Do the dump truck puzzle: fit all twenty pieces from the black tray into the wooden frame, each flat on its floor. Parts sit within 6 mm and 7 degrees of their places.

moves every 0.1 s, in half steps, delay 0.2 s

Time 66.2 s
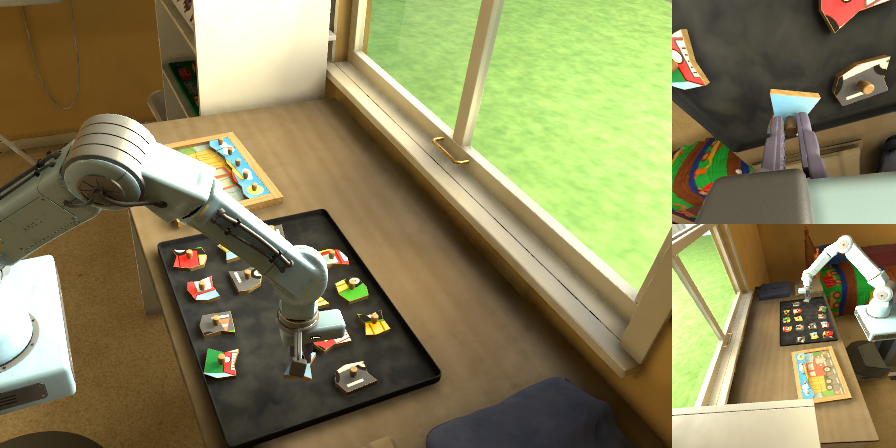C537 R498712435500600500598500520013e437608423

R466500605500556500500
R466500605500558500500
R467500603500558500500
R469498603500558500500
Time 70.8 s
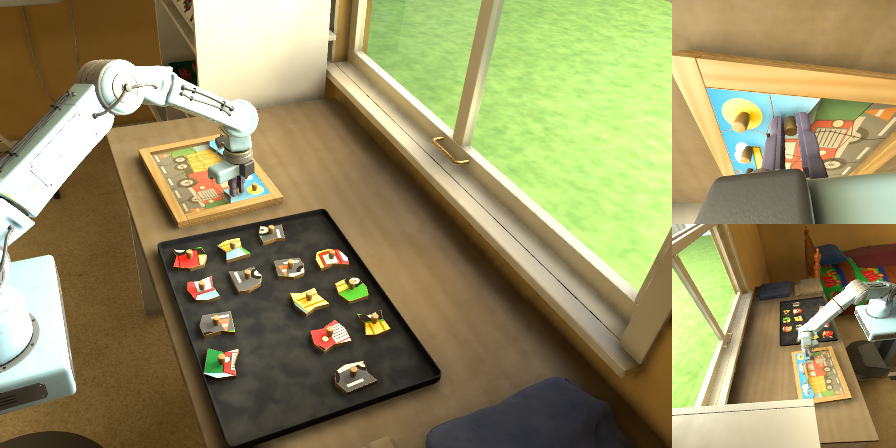C537 R457723573500600500431500427014e405632524

hold
R499494502
R501486503
R502474501
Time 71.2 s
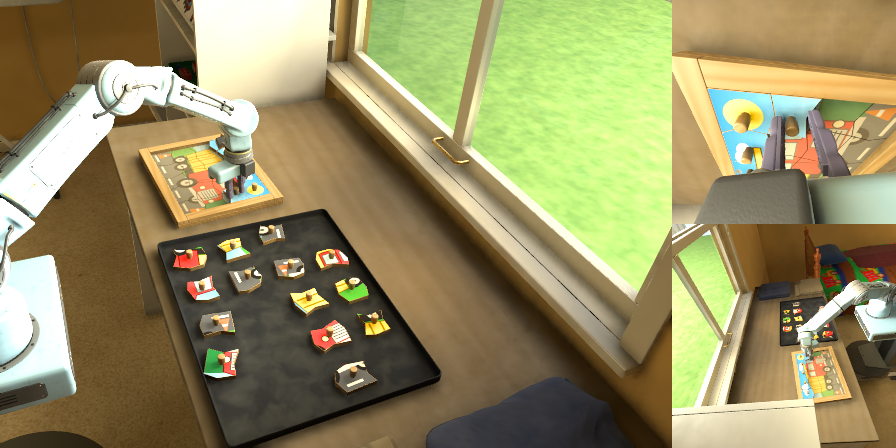C537 R458723573500600499431500427025e405632524

R501464492
R497456465
R493456437
R492470413500498500500
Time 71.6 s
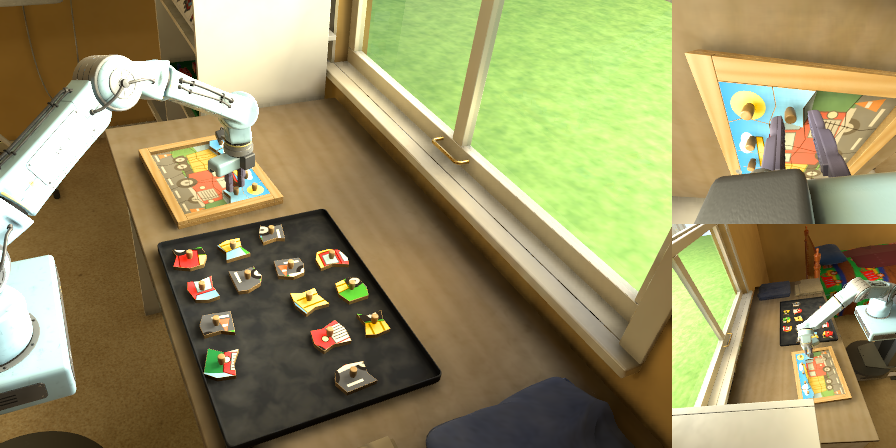C537 R458717572501600499431500427025e405629523

R492486401500496500500
R491496396500496500500
R489498398499496502500
R490500396499496502500
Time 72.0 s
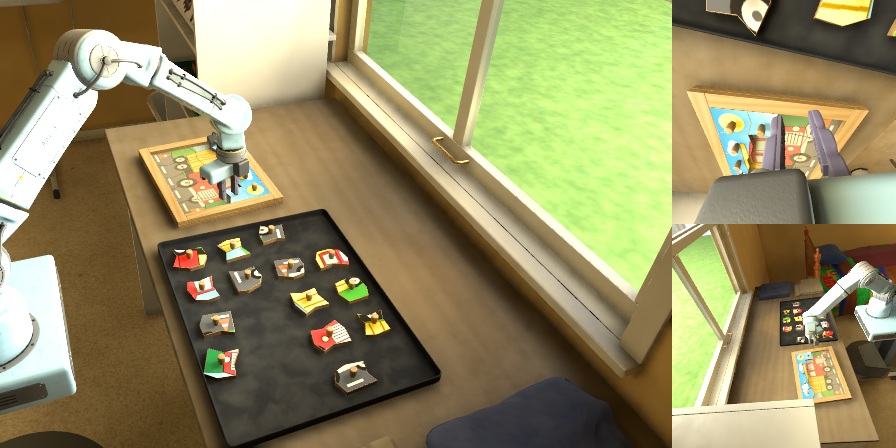C537 R456711553501600500433501426025e402614514

R491500396500496500500
R491500398498496499500
R490500396498496499500
R491500396500496500500
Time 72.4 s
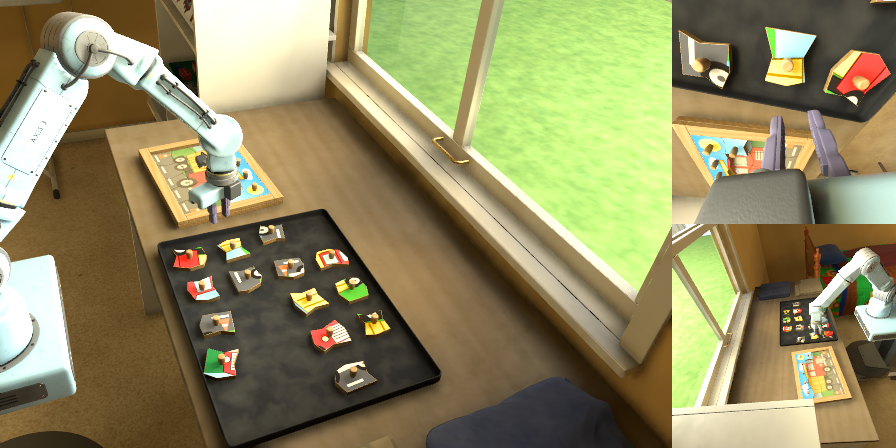C537 R454711530501600500435501424025e403603502

R491502398499496502500
R491506398499496502500
R491514405
R494526422498498499500
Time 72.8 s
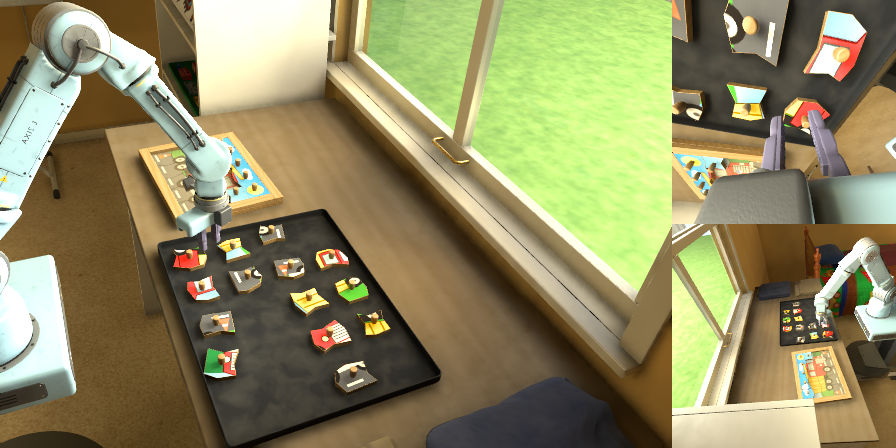C537 R451712505500600500438500422025e406594488

R495534444
R497532470
R499526489
R500516500
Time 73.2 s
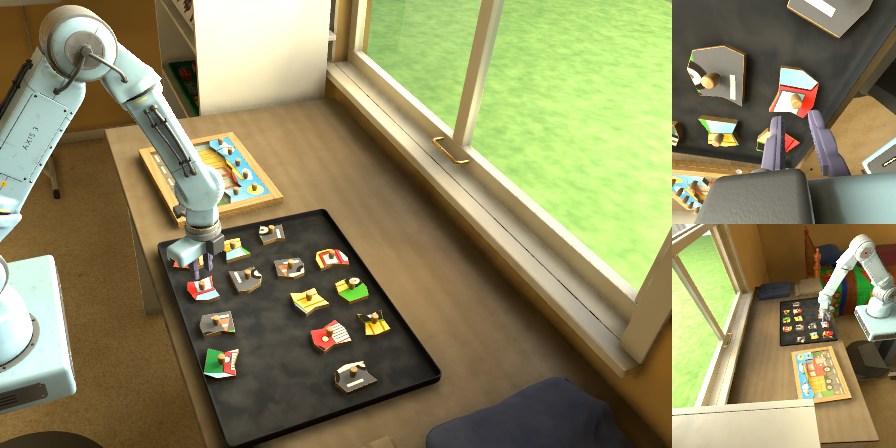C537 R450717492500600499439500421025e410594483

hold
hold
R500500500
R501504496502500501500
R502510494
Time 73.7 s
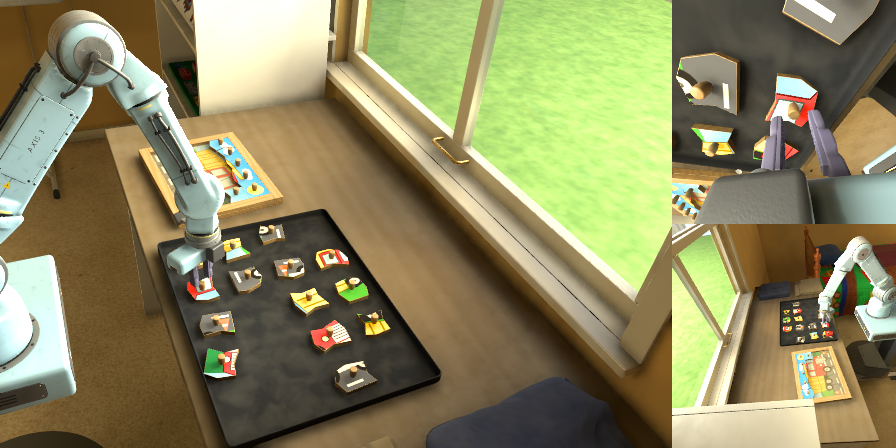C537 R450720492500600499439500421025e413596483

R501518496
R498522499
R499520497
R499514497
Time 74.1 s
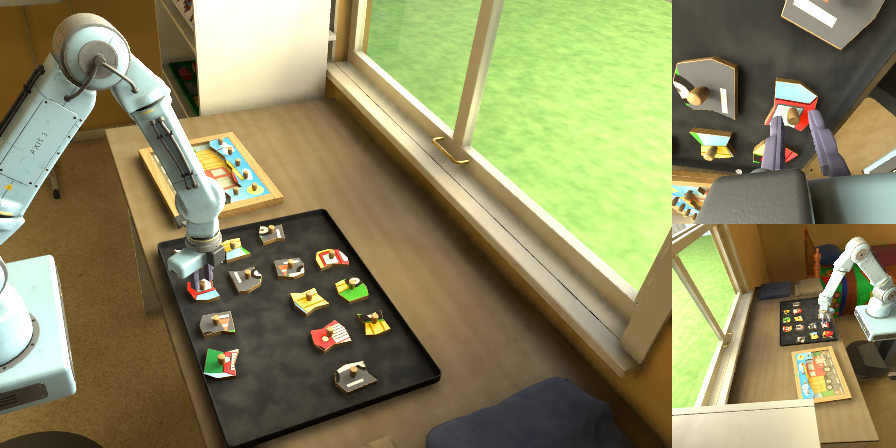C537 R451722491500600500439500421025e415597483

hold
hold
hold
R500500500
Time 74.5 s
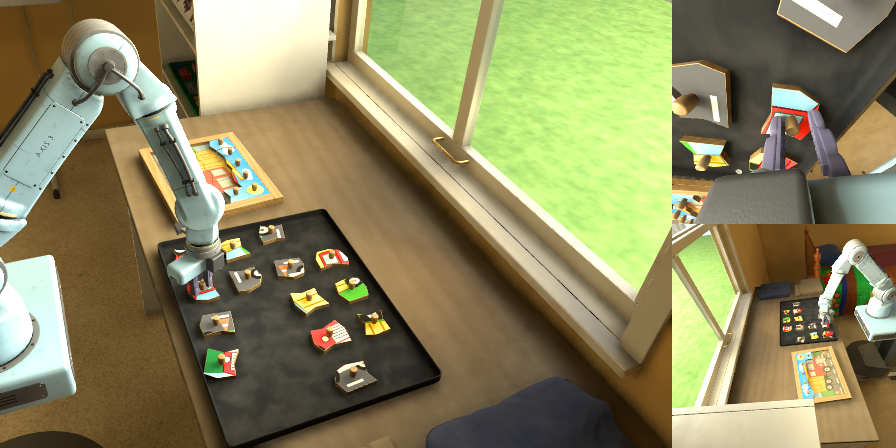C537 R450725491500600500438500421025e417599483

R500500500500500500485
hold
hold
hold
hold
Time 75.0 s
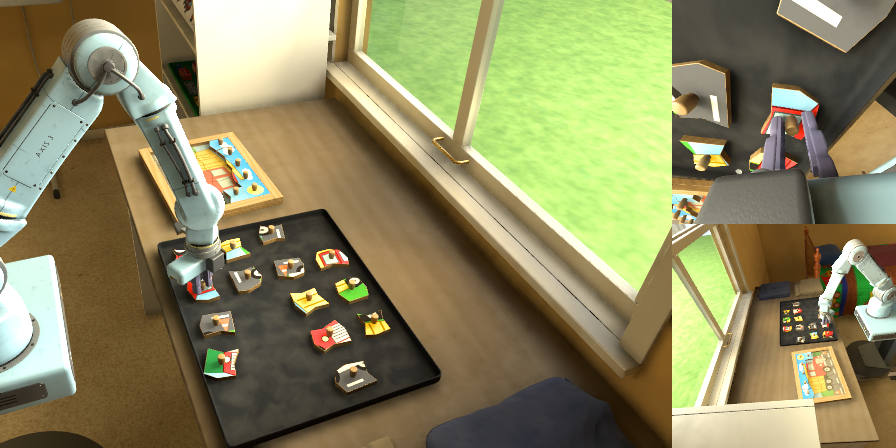C537 R450725491500600500438500421014e417599483

hold
R500500500500500500496
hold
hold
R500482500
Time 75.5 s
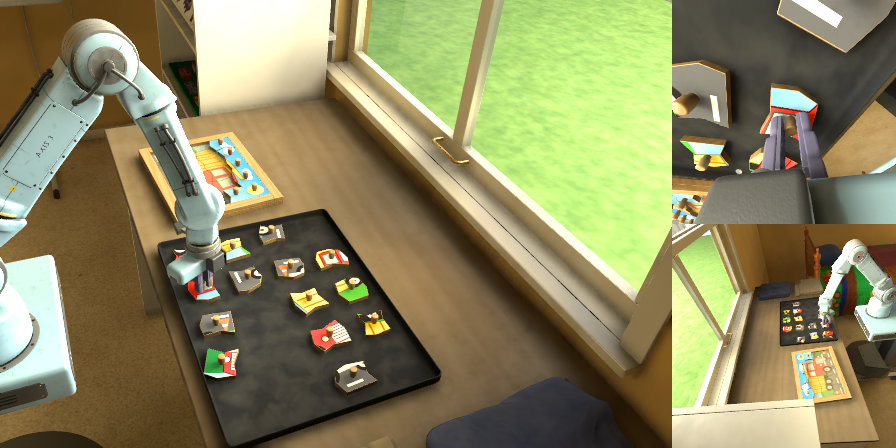C537 R450725491500600500438500421013e417599483

R501464504
R498446525
R499440550500498500500
R498452577
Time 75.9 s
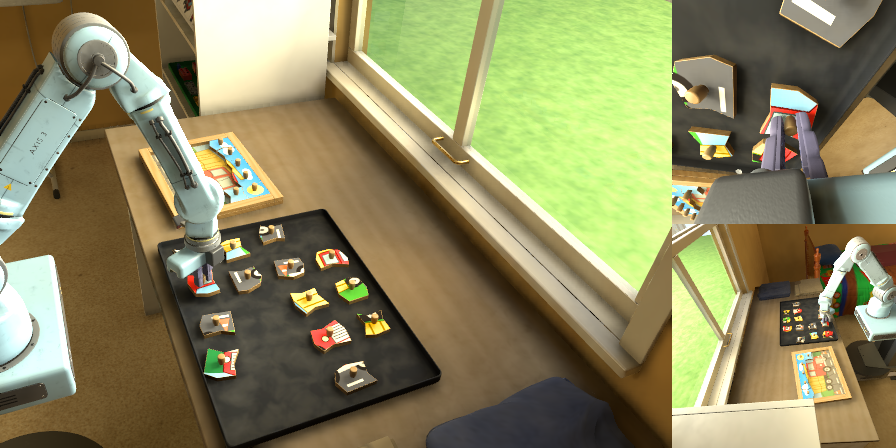C537 R450720492500600500438500421013e414597482

R501474595500496500500
R499488607
R497496606500496500500
R499500607502496501500
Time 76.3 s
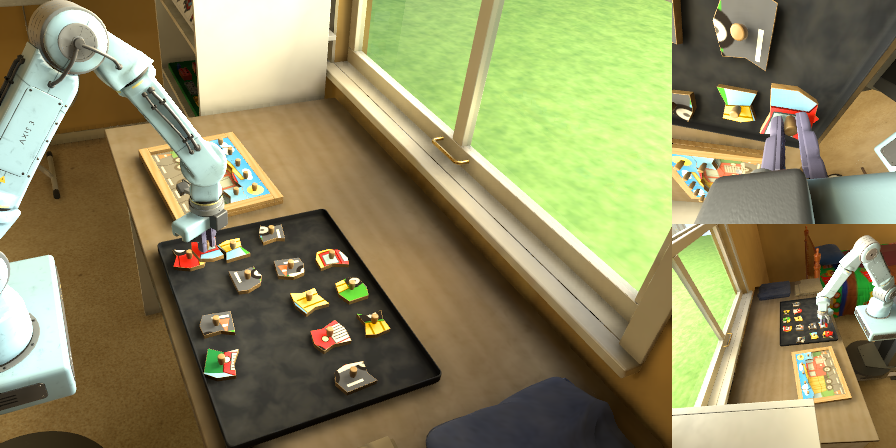C537 R450711509500600500440500420013e405594488

R501502608502496501500
R500500605500496500500
R499500607500496500500
R500500605502496501500
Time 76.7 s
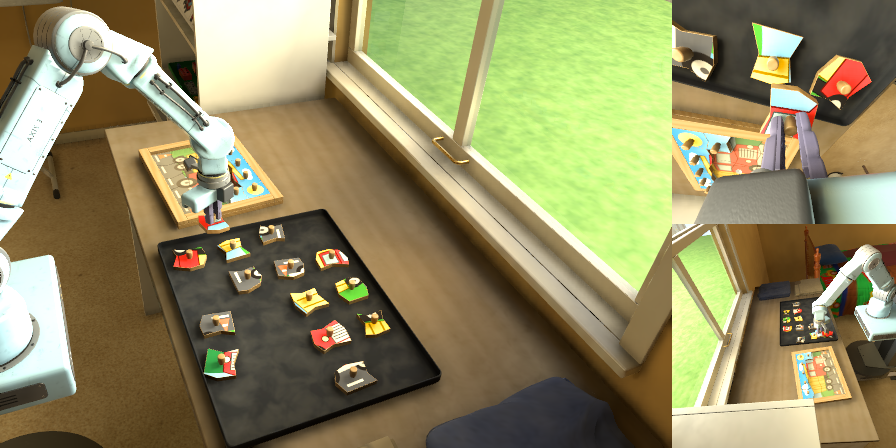C537 R450711533500600500443500418013e402600500

R499500607502496501500
R499500607500496500500
R499500607500496500500
R502504606503496499500
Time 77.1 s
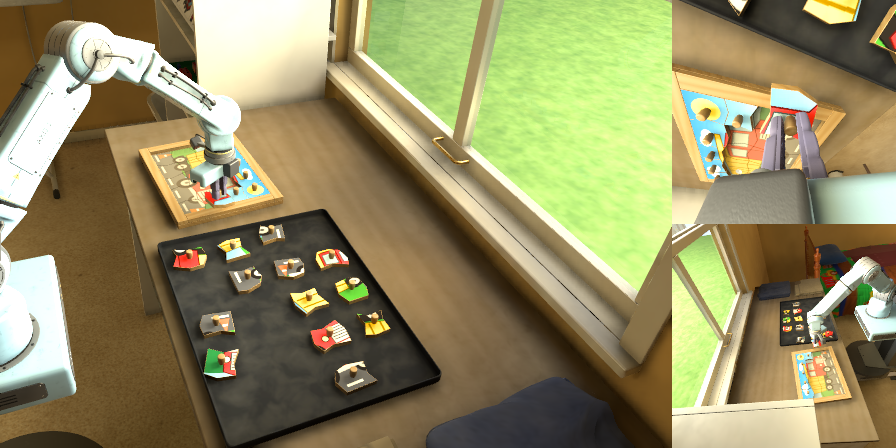C537 R450711556499600500445500416013e400610511

R499510601503496499500
R500520586
R502528566
R502528539
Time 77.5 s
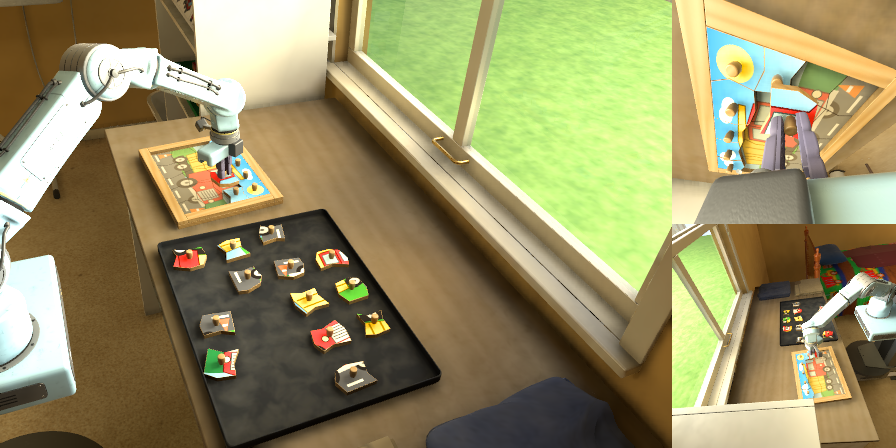C537 R449712578500600500448500415013e400624522

R500524515
R499514504
R500508500
hold
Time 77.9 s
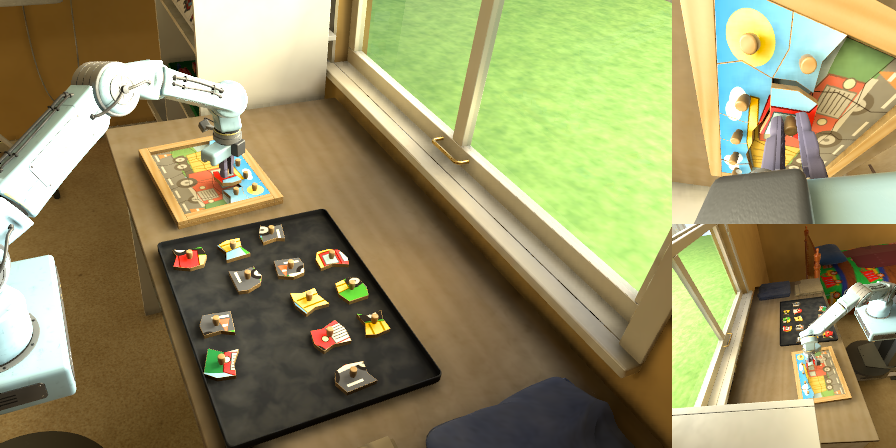C537 R450718586500600501448501415013e402634527

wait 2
R500500500
R497502501498500499500
R493504502
R493508502
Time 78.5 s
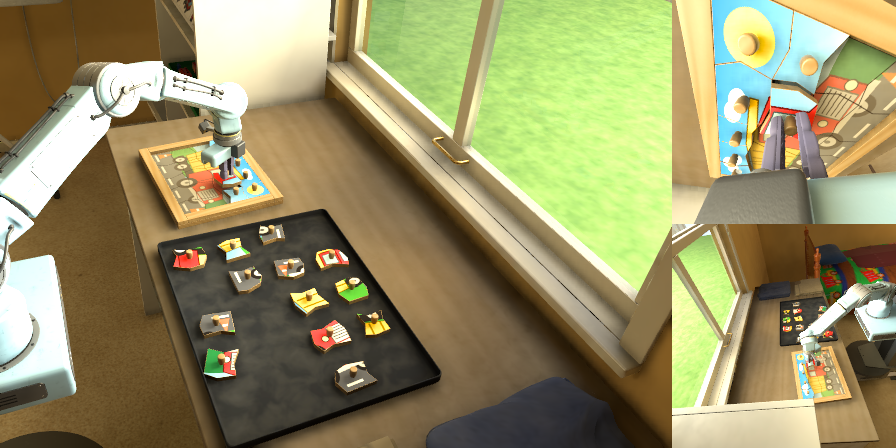C537 R450719586500600501448500415013e402635527

R497510501
R500510500
R500510500
R503508499
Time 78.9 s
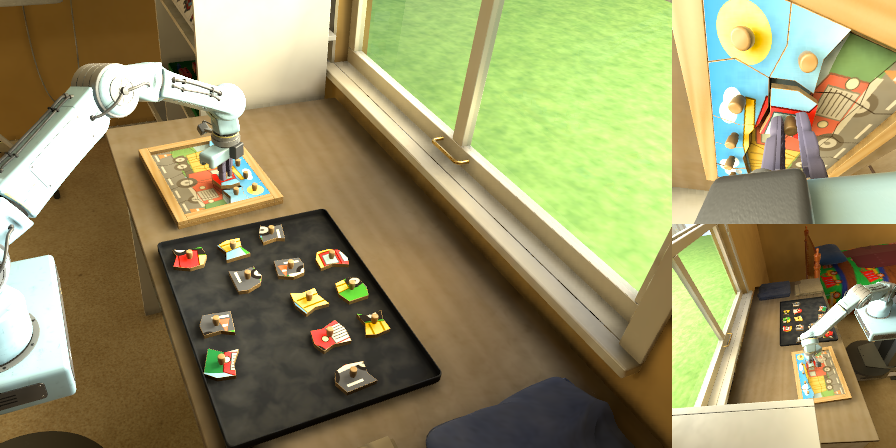C537 R449721586500600500448500415013e401636528

R507508498
R507506498
R504506499
R500504500
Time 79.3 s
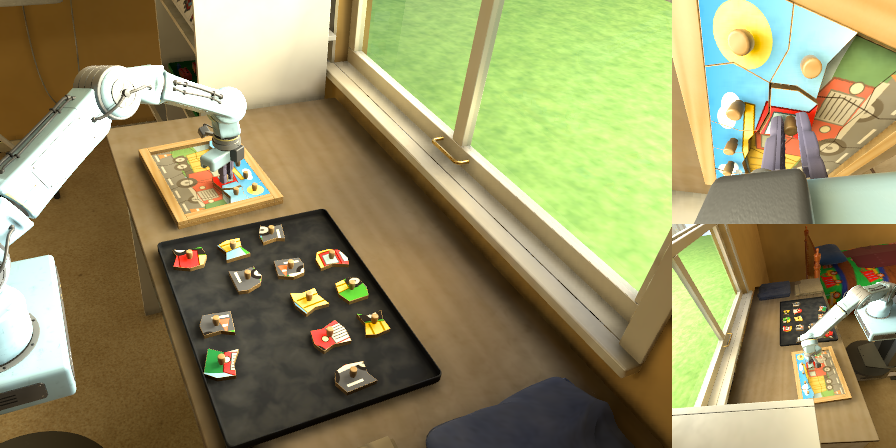C537 R449722586500600500448500415013e402637528

R500502500
hold
hold
R500500500500500500512
hold
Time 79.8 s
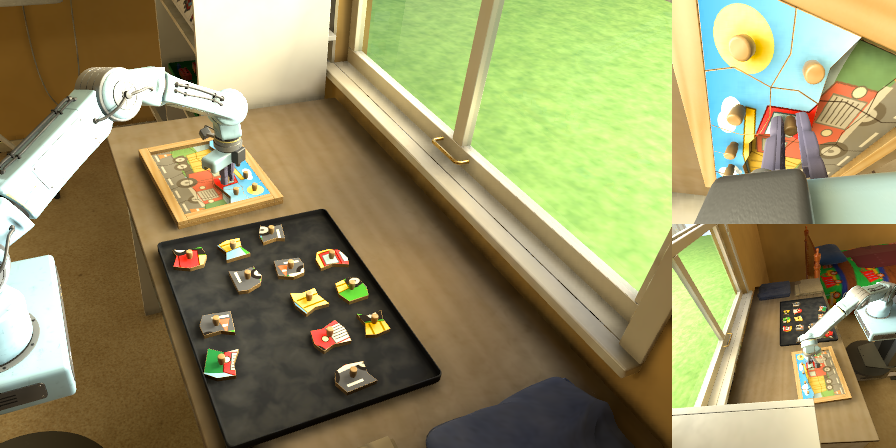C537 R450723586500600500448500415013e402637528

hold
hold
R502498501
R501492503
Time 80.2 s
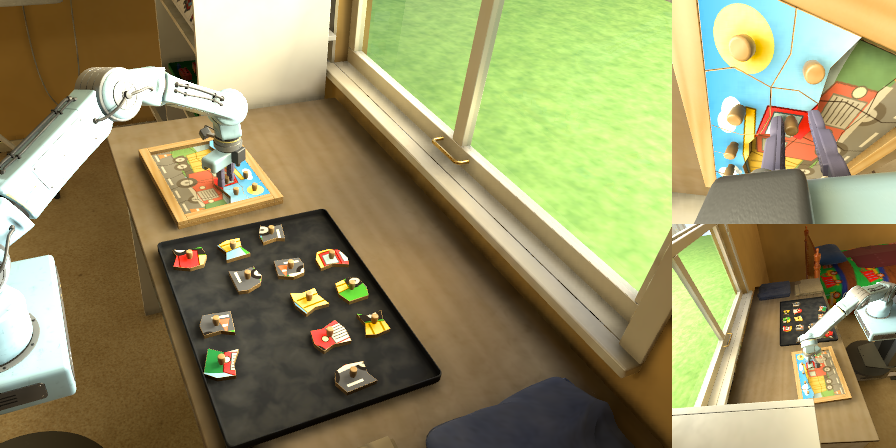C537 R450723586500600500448500415025e402637528

R501484503
R502472501
R511462491500498500500
R531454470
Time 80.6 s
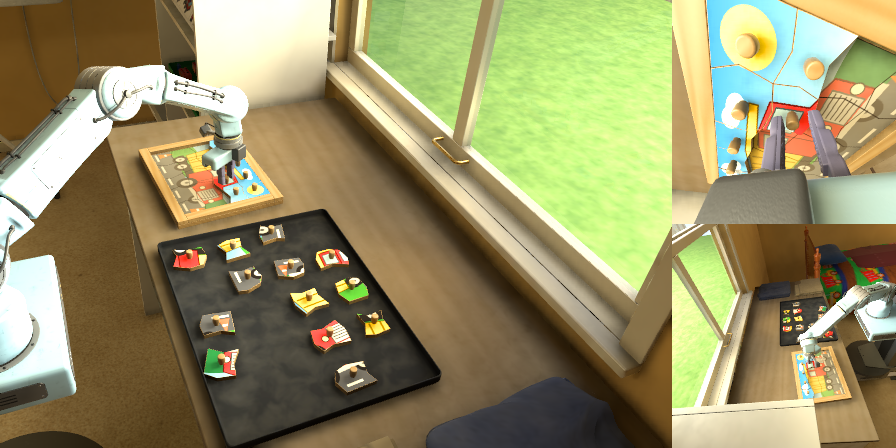C537 R450720586500600500448500415025e402637528

R551460451500496500500
R566476439500490500500
R573490431500486500500
R573496429500484500500
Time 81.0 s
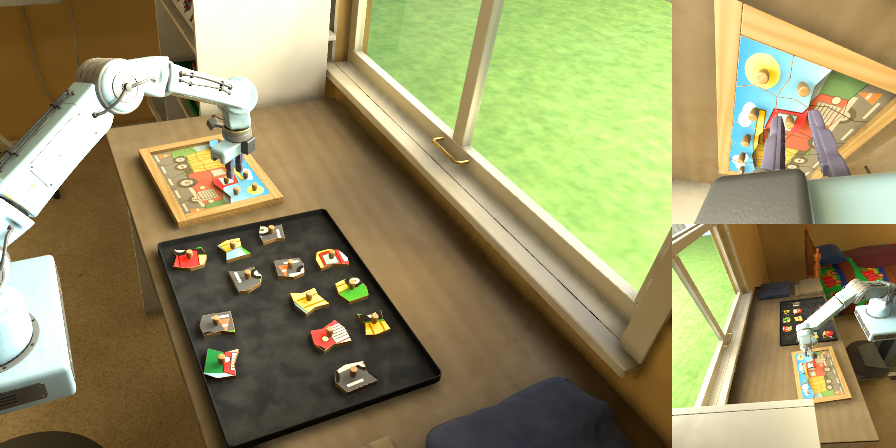C537 R458712578500600500450500413025e405631523

R573498429500484500500
R573500431500484500500
R576500428500484500500
R575500430500486500500
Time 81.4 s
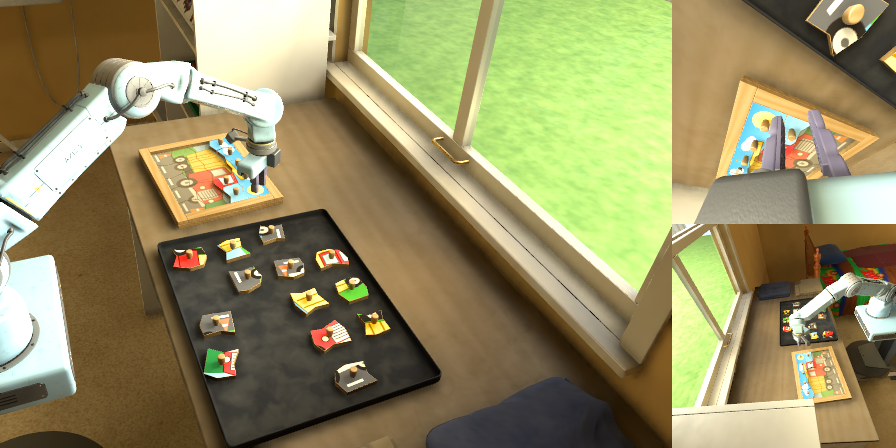C537 R474711563500600500461500408025e415627515

R575500430498486499500
R573500429501484498500
R573500431501484498500
R575500430500484500500
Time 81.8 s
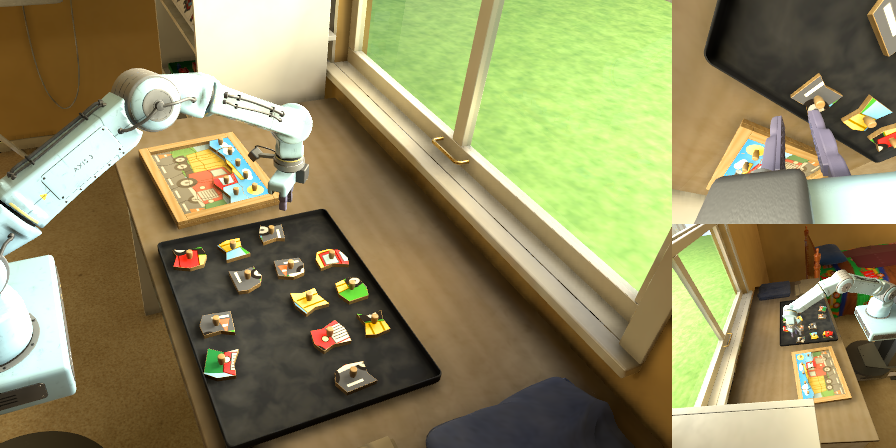C537 R490711547500600500472500404025e426628507

R573506431500486500500
R571510430500488500500
R564518439500490500500
R551528453
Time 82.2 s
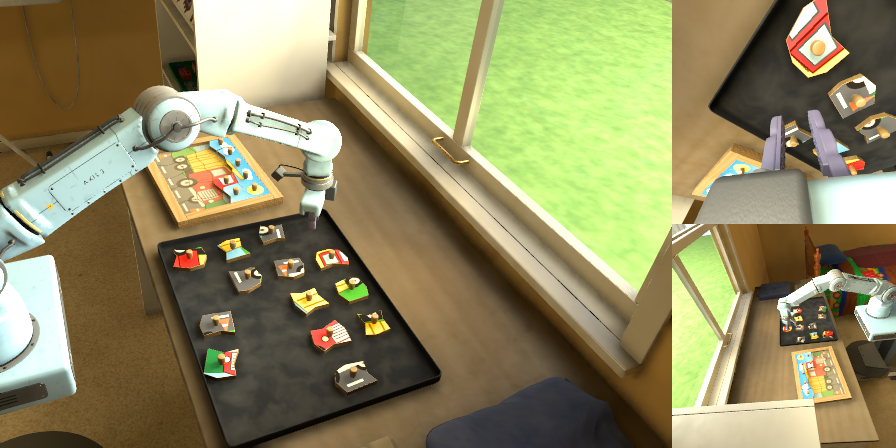C537 R507712532500600500483500401025e436632497

R535534469
R518532485
R506524496
hold
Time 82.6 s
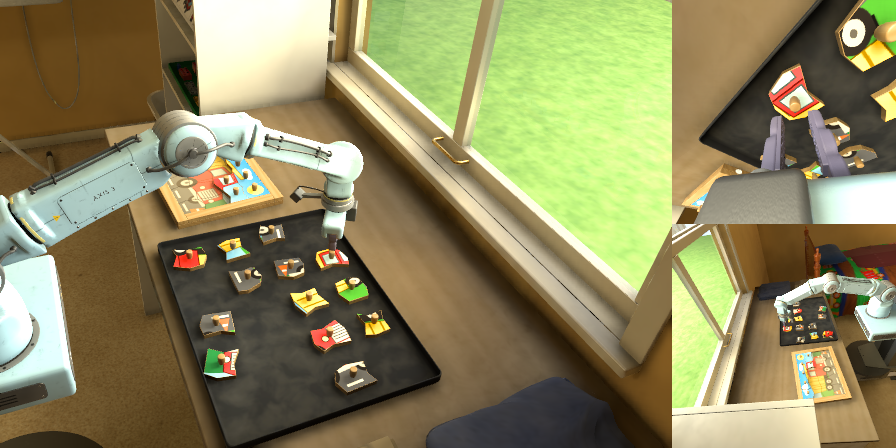C537 R516718523500600500486500401025e445640491

hold
hold
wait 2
R498506499
R497512497500498500500
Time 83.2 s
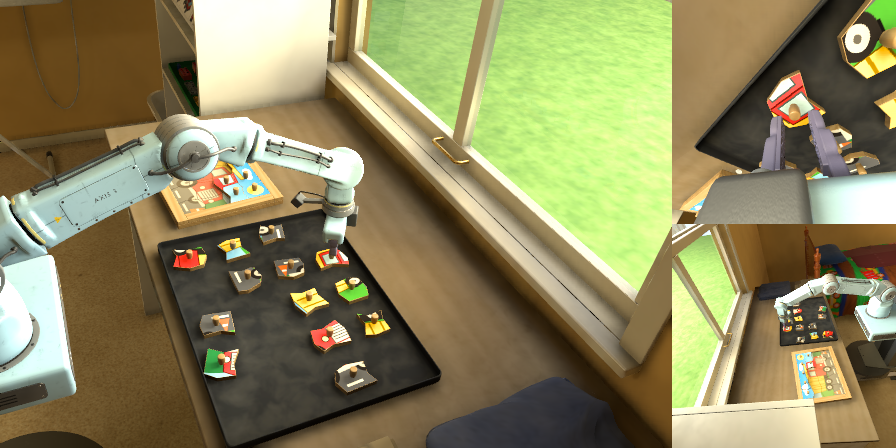C537 R516720522500600500486500401025e445642491

R497520497
R499524497
R501522498
R501514496
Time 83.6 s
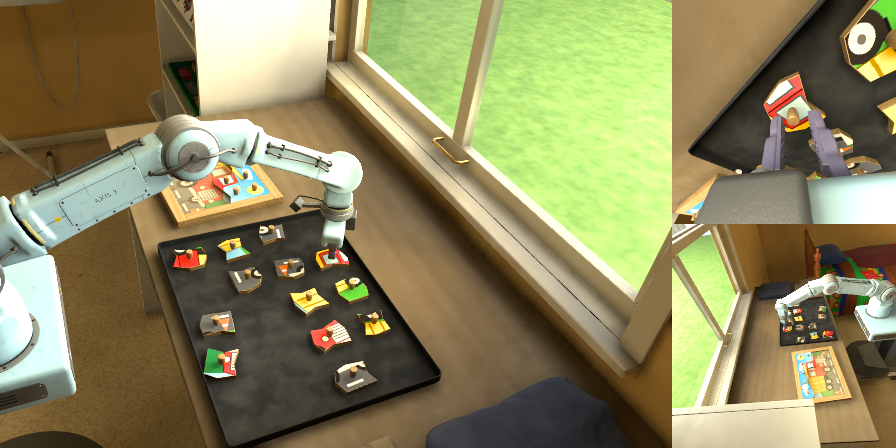C537 R516723522500600500487500401025e446642491

R499506497
hold
hold
hold
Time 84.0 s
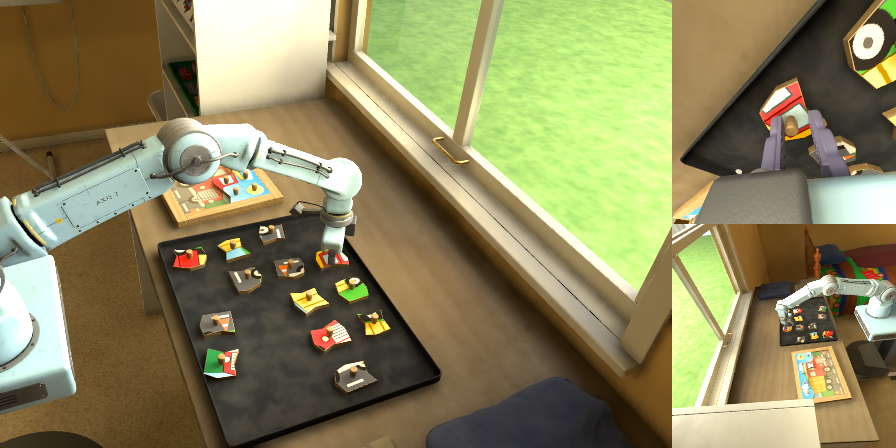C537 R516726521500600500487500401025e446644491

R500500500500500500485
hold
hold
hold
hold
